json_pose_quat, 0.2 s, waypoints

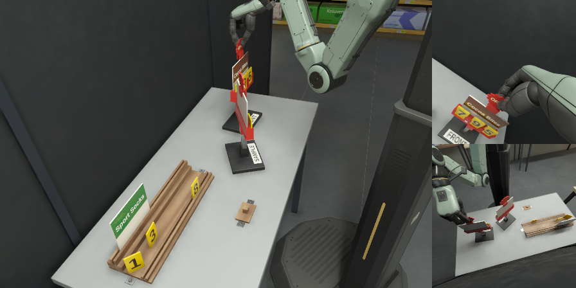R 565 45 369, 11 5 -99, 88 47 12, 0, tips 20 47 148, 32 65 150, 8 64 150, -14 52 68. Base. Camera -335 878 843, 63 -48 -62, -64 -77 -6
{"arm": {"position": [0.565, 0.045, 0.369], "rotation": [0.033, 0.515, 0.855, 0.050], "gripper": 0.000, "thumb": [0.020, 0.047, 0.148], "index": [0.032, 0.065, 0.150], "middle": [0.008, 0.064, 0.150], "ring": [-0.014, 0.052, 0.068]}, "base": [0.000, 0.000, 0.000]}

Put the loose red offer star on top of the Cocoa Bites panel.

{"arm": {"position": [0.565, 0.045, 0.363], "rotation": [0.037, 0.514, 0.855, 0.048], "thumb": [0.022, 0.069, 0.140], "index": [0.029, 0.055, 0.146], "middle": [0.007, 0.052, 0.144]}, "base": [0.000, 0.000, 0.001]}
